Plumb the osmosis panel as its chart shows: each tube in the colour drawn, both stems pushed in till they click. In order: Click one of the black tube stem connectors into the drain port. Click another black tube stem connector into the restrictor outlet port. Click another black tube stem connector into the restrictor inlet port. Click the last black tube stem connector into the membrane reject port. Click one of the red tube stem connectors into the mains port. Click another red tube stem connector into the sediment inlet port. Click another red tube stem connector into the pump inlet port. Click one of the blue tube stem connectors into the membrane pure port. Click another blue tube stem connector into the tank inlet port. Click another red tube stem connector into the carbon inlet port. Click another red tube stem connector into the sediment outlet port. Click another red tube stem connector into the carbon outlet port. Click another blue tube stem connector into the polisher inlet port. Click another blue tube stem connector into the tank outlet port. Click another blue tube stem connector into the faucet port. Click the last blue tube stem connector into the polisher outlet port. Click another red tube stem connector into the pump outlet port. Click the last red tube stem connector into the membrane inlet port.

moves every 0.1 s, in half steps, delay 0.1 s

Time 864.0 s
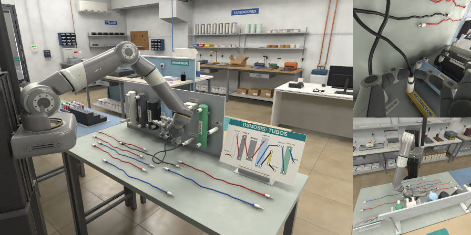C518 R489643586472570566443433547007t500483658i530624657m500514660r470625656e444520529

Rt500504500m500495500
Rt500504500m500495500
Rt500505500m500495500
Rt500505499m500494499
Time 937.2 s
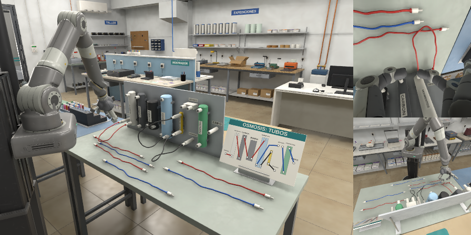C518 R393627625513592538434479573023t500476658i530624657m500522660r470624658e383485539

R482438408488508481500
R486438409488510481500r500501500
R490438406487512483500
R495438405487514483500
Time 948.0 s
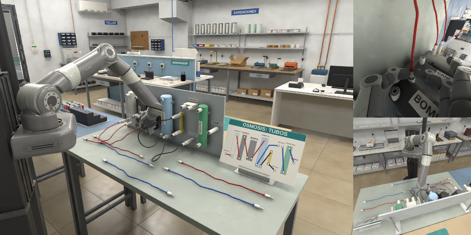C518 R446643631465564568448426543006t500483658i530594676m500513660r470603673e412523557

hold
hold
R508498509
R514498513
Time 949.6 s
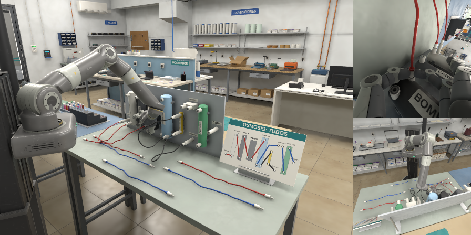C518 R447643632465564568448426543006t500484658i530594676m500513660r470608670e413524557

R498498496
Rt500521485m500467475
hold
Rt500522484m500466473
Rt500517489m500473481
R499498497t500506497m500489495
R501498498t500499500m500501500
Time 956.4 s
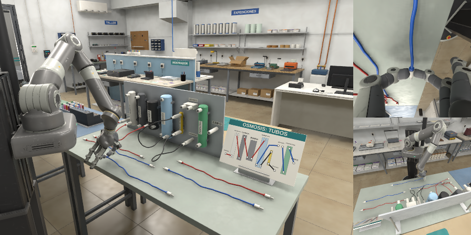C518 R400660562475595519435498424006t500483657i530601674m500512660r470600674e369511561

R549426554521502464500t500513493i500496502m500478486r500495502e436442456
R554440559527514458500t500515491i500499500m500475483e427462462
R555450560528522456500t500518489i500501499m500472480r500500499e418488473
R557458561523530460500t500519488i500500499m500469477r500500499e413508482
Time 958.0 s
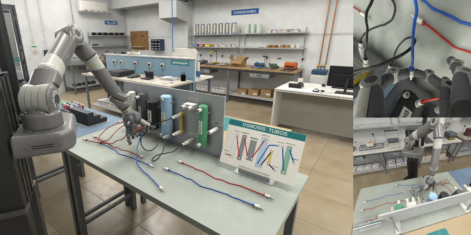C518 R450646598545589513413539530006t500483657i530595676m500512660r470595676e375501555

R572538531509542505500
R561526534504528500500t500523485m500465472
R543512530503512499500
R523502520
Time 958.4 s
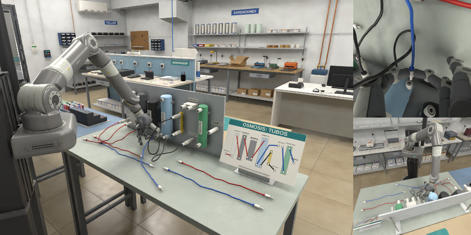C518 R465653604544590505424535555006t500483658i530595676m500512661r470595676e390511559

R509498508500500500500
Rt500520488i500498501m500468477r500498501
Rt500516490i500494502m500472481r500493503
Rt500513492i500494502m500477485r500493503
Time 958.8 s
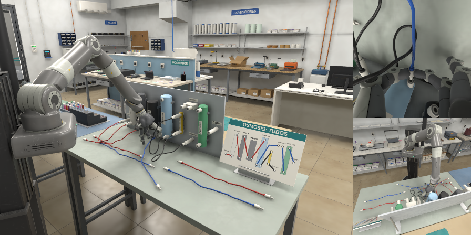C518 R466653606544590505424534555006t500483658i530594677m500513661r470594677e393513559

R503500502499500502500t500511494m500481489r500496501
R508504509494504506500i500501500r500501499
R511504513492504507500i500503499r500504498
R512502512
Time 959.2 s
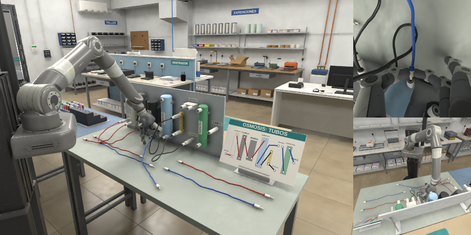C518 R468654607542591501424534556006t500483658i530590678m500513661r470589678e396514559

R508500507i500503499r500504499
R503498506
R504498505
R506500506
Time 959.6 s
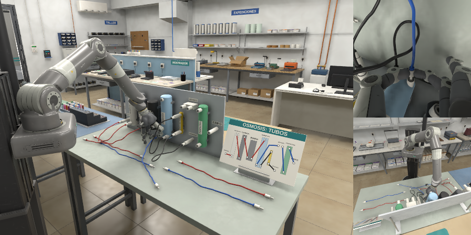C518 R469654609541591500424534555006t500483658i530594677m500513661r470594677e399516559

R508500509t500513492i500501499m500478486
R508500509t500512493m500479487
R510500511t500514491m500476484
R510500511t500517490m500473482
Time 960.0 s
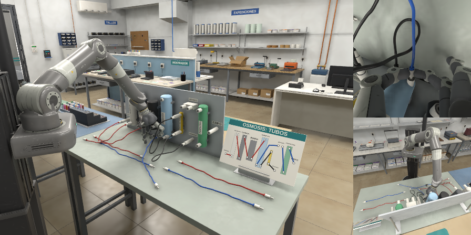C518 R470654610541591500424534555006t500483658i530594676m500512661r470594677e399517559

R507500508t500519488m500470478
Rt500521486m500468475
Rt500522484m500465472
hold
hold
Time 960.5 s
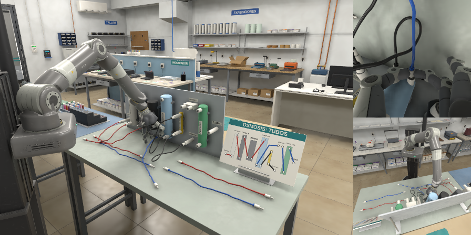C518 R470654611541591501424534555006t500483658i530595676m500513661r470594677e400517559

R504500505t500512493m500480488
R502500501500500500500t500500501m500499500
Rt500498500m500501500
R502500501500500500500t500497500m500502500
R502502501t500496499m500503499
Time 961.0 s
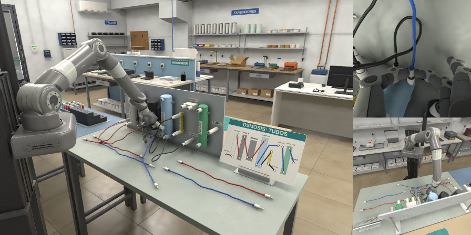C518 R470654611541591501424534555009t500482658i530595676m500514661r470594677e400517559

R501502498t500496500m500503500
R492500491504502500500t500497500m500503500
R482498480510506499500t500499500
R476498477513506498500t500501500i500509496m500502500r500509496
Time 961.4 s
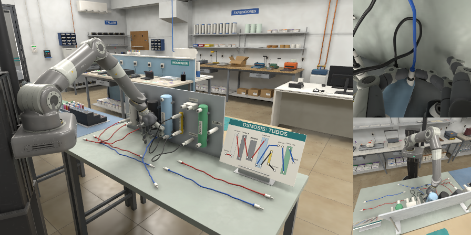C518 R470654610541591502424533555016t500478658i530595676m500517661r470594677e399516559

R478498478510506499500i500519490m500501499r500517491
R487500486505504499500i500520488r500519489
Rt500501500i500516489m500500499r500516490
Ri500512490r500513490
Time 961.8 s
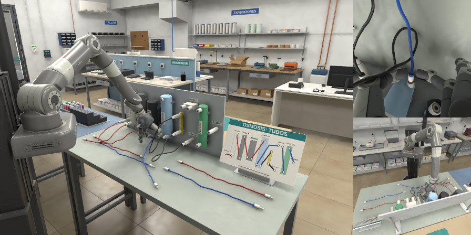C518 R466653606543590507427530561016t500479658i530613666m500519660r470611668e393512559

Ri500509493r500510491
Rt500501500i500506495r500507494
hold
R498500499i500501499r500502498
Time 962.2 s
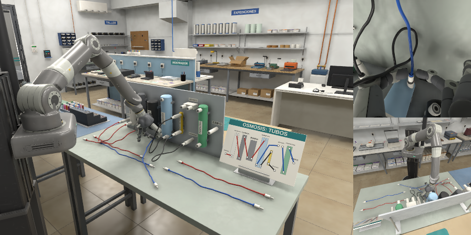C518 R466654606543590507427530561016t500480658i530624658m500518660r470623658e393513559

hold
hold
hold
Rt500505500m500495500r500501500
hold
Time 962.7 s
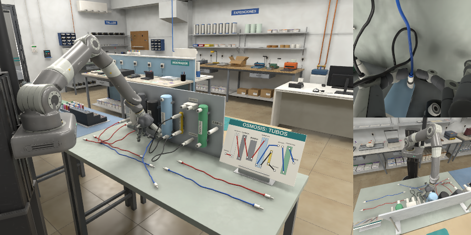C518 R465654606543590507427530561015t500480658i530624657m500518660r470624657e393512559

Rm500495500
Rt500504500m500495500
R500502500t500504500m500495500
Rt500504500m500495500
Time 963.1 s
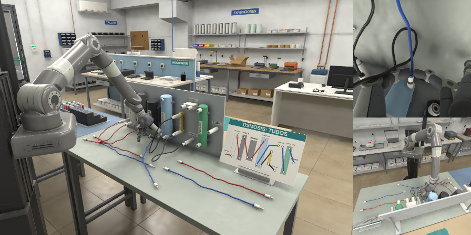C518 R465654606543590507427530561005t500485658i530624657m500513660r470625657e393512559

R500500500t500504500m500495500
Rt500504500m500495500
Rt500502499m500494499
Rt500504497i500499501m500493496r500499501
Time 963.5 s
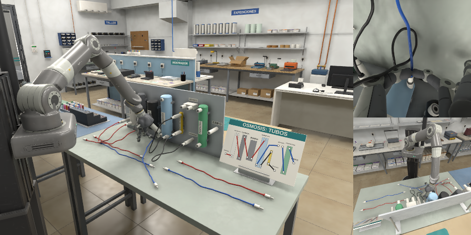C518 R465654606543590507427530561000t500487659i530624657m500509661r470625657e393513559

Rt500510493i500494505m500484490r500496503
Rt500516490i500493506m500477484r500492506
Rt500516489i500492506m500476482r500493506
Ri500492506r500492506
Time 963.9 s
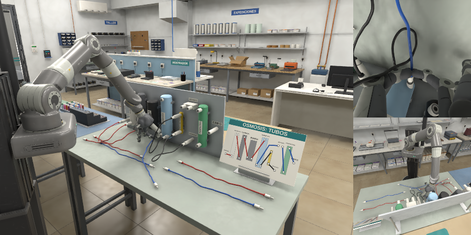C518 R465654606543590507427530561000t500487659i530621660m500509661r470622659e393513559

Rt500516489i500492506r500492506
Ri500492505r500492506
Ri500492505r500492505
Ri500492505r500492505
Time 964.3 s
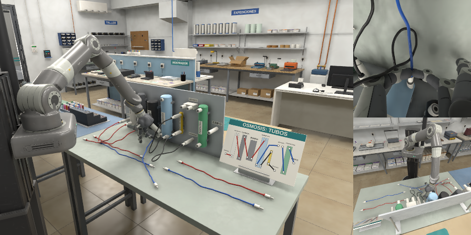C518 R465654606543590507427530561000t500488659i530611668m500509661r470611668e393513559

R501500503i500492505
R505500507i500492504r500494503
R508500509i500493503
R511498513i500495502r500495502
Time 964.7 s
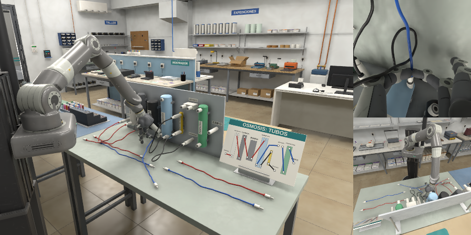C518 R465654606543590507427530561000t500488659i530601674m500509661r470603673e393513559

R515498518i500496502r500495502
R518498520r500495502
R521496524
R522496526
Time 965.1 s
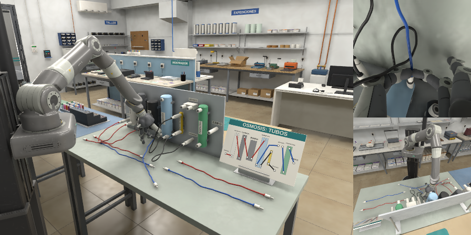C518 R466654607543590506427530561000t500488659i530595676m500509661r470597675e395514559

R522496526
hold
hold
R512500516t500515491i500501499m500476484
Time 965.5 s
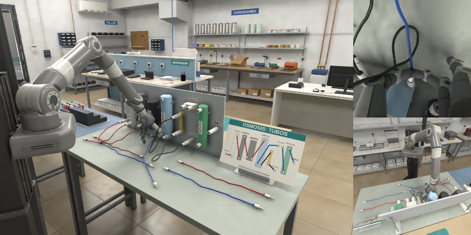C518 R467654608543590506427530561000t500488658i530594676m500509661r470595676e395514559

R507500511t500508494i500509495m500485490r500509496
R503500506t500496498i500520489m500501497r500517491
R502500501t500489500i500522487m500512499r500522487
R502500501t500488500i500516489m500514500r500516489
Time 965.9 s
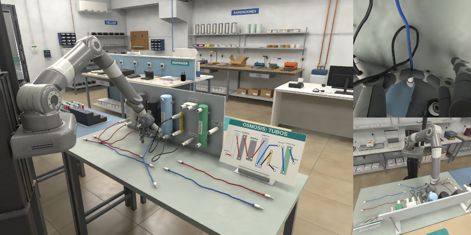C518 R467654608543590507427530561000t500486657i530608669m500509659r470607670e395514559

R498500496t500489502i500513490r500512490
R486488485t500493501m500505501r500505495
R470474468500498500500t500498500m500501500r500510492
R454454452500492500500
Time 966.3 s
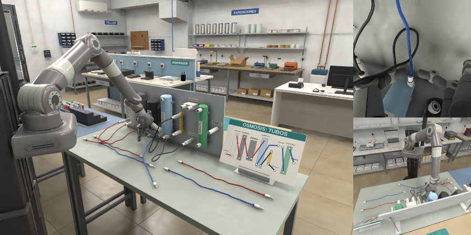C518 R465652606543590507426530561024t500475658i530624658m500522660r470617663e393512559

R445436436499486502500t500501500r500508493
R451424430501486503500r500503497
R461422428501492505500t500501500
R480438419504508509500
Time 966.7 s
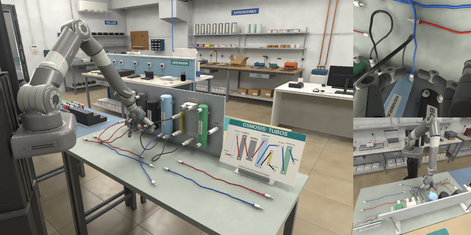C518 R454638592541590512421529554023t500476658i530625657m500522660r470624657e385495549

R502462409506524513500
R521490401506538513500
R530508402507548511500
R527516414508552509500
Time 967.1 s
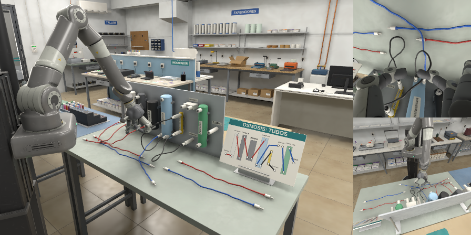C518 R455631572535593509432519571023t500476658i530625657m500522660r470625656e389482535

R525516425509554508500
R523514432509554505500
R519512439507554504500
R516512445507554504500
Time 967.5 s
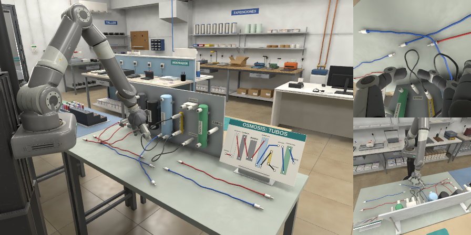C518 R460634555533594502465510593023t500476658i530625657m500522660r470625656e395482532

R519510448508554502500r500499501
R519510448507556500500
R517510452505556499500
R516510453505554499500
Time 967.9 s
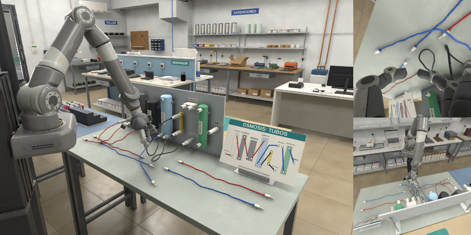C518 R463637543531595494507504600023t500476658i530625657m500522660r470625657e397484533

R515510455505554499500
R517510452504554498500
R517510452504554498500
R514512452504554498500
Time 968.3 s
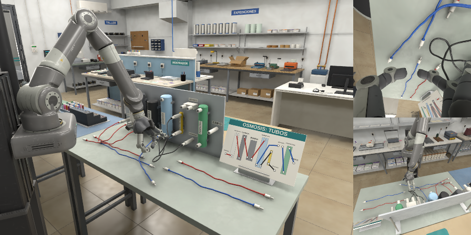C518 R467639533528595486547499588023t500476658i530625657m500522660r470626656e399487536

R516512449502554497500e509526524
R518514446502556497500r500495504
R519516444502556497500r500497502
R523520428499550497500r500500501
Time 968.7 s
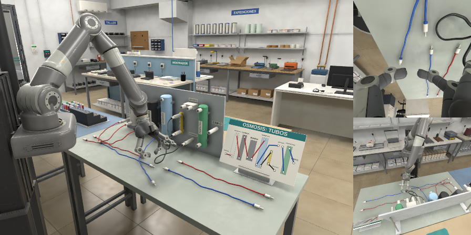C518 R470642522523595477579495561023t500476658i530627655m500522660r470624657e402491540

R527524409498544499500r500501499
R532530382500542500500i500487514
R533536357501546503500i500482518
R530540351502554504500i500479521
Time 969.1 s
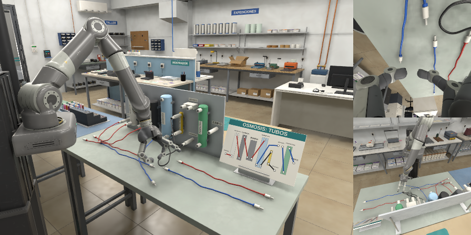C518 R475646517526593475581493559023t500476658i530638642m500522660r470624657e410495540

R507500481503504502500i500475524 B500500500
R508492486i500472526
Ri500473522
Ri500487510
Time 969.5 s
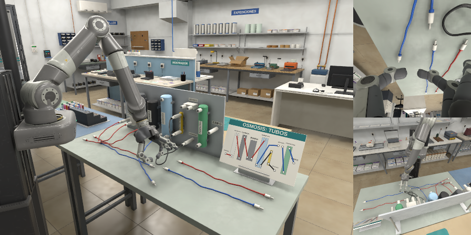C518 R474645518531592478573492568023t500476658i530624658m500522660r470624657e416493533

hold
R494500490i500477519
Ri500504497
Ri500512491
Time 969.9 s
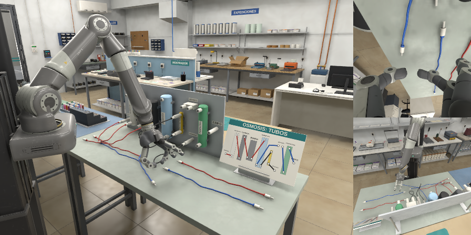C518 R478646508526594478580492560023t500476658i530611668m500522660r470624657e414494537

R491502532i500512490
Ri500506495
R508502475
R508502479
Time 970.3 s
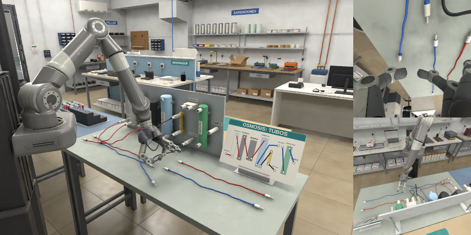C518 R475646517526593475580493559023t500476658i530623658m500522660r470624657e411496540

R500500500
hold
R496500507500500500500
hold
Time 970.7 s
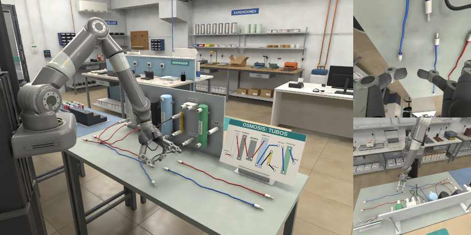C518 R475646515526594476581493559023t500476658i530624657m500522660r470624657e411496540

hold
hold
R499482502
R496470491
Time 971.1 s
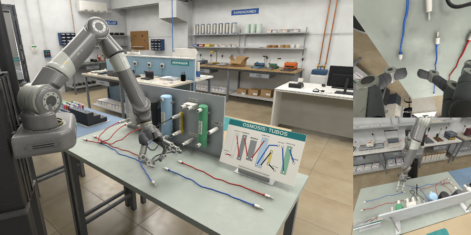C518 R476646514525594476581493559023t500476658i530624657m500522660r470624657e411495539

R486502473501506503500
R477546461500512504500
R481572465498512503500
R488574477499510502500
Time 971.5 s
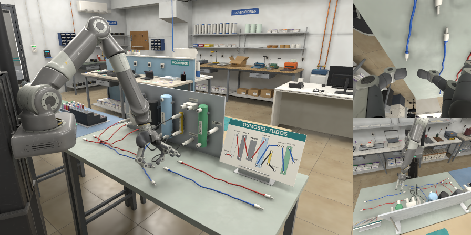C518 R472650508522594475584495554023t500476658i530624657m500522660r470624657e413495538

R493556489502506501500
R497536498
R500518500
hold
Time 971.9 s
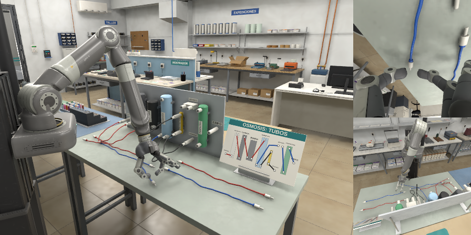C518 R471661506520594474586495551023t500476658i530624657m500522660r470624657e421504540

hold
hold
R500510500
R501524498501498498500
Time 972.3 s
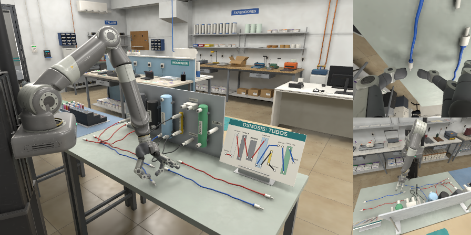C518 R471661506521594474586495551023t500476658i530624657m500522660r470624657e422505540

R501532498
R502534497
R501526498
R500516500
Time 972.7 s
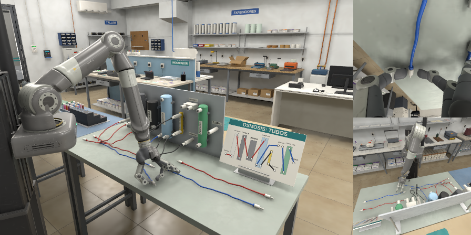C518 R471668505521594475586494551023t500476658i530625657m500522660r470624657e426510541

Ri500499500
R500504500t500499500
Ri500498501
Rt500499501i500498502
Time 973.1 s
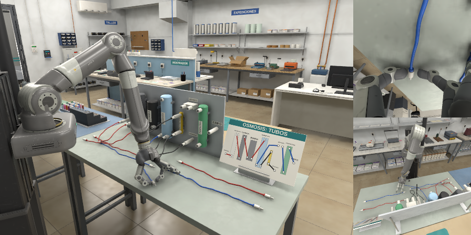C518 R471669505522594475586493551023t500476657i530626655m500522660r470624657e427511541

hold
Ri500497503
Ri500497503m500499500
Rt500504501i500498502m500495500
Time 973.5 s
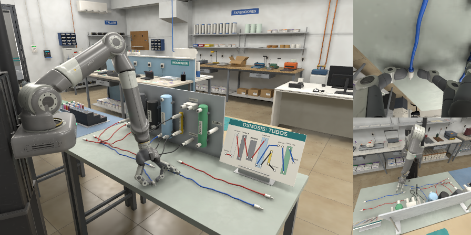C518 R471669505522594475586493551023t500476657i530626655m500522660r470624657e427511541

hold
Rt500504501m500495500
Rt500503500m500495500
Rt500503500i500498502m500495500
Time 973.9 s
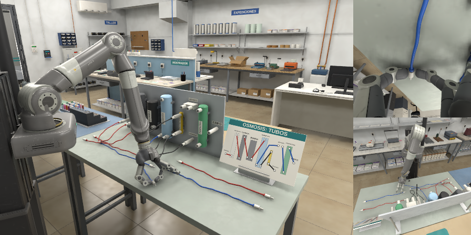C518 R471669505522594475586494551014t500480657i530626655m500517660r470624657e427511540

Rt500503500m500495500
Rt500499500m500499499
Rt500505498i500495505m500491495r500498502
Rt500510495i500493506m500483490r500496504
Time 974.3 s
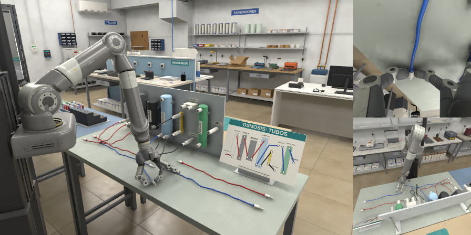C518 R471669505522594475586493551010t500481657i530626656m500514660r470624657e427511540

Rt500514493i500493506m500478487r500493506
Ri500493506r500492506
Ri500493506m500479487r500492506
Rt500514492r500492506
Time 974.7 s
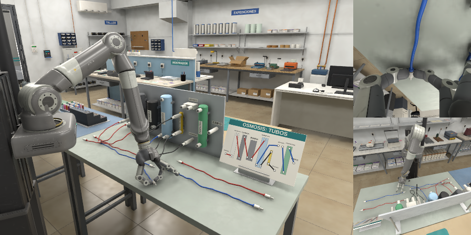C518 R472669506522594476586493551007t500482657i530625657m500512660r470617663e427511540

Rm500478486r500492505
Rr500492505
R498490499496496502500t500520487i500493506m500469477r500492505
R498466499496492502500t500522486m500467475r500492505
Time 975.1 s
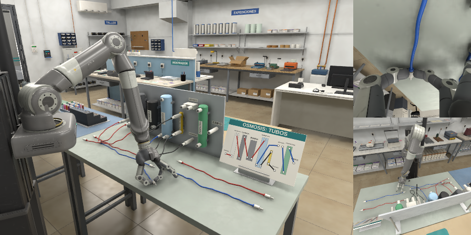C518 R472669506523594476585493551007t500482658i530624657m500512660r470607669e427511540

R500434504499480502500t500523485i500492506m500467474r500492504
R503406511504464500500t500521486i500492506m500468476r500491504
R506396517508454498500t500518489i500492506m500472481r500492504
R507402523514450497500t500520487i500492505m500470478
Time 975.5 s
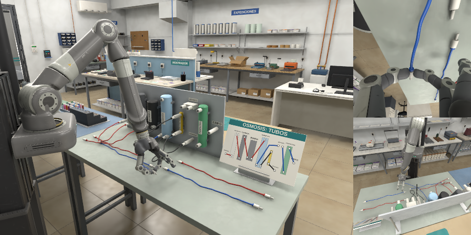C518 R472653508527595483573492568006t500482658i530614666m500512660r470597675e421498534

R508420526515454498500t500522486i500492505m500467475r500498501
R509442524513462498500t500523485i500492505m500466473
R511456525512468500500i500492505
R509462524512472500500i500492504
